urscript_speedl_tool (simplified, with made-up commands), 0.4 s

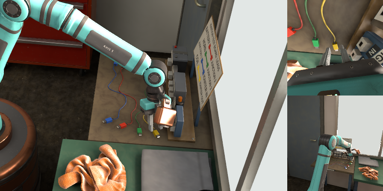R 172 1276 1336, 11 96 -25, 91 0 41, 30. Camera 1312, 6 64 76, 100 -10 0

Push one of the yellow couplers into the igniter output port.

speedl(in_tool([0.010, 0.000, 0.029, 0.00, 0.00, 0.00]), a=5)
rq_move(185)
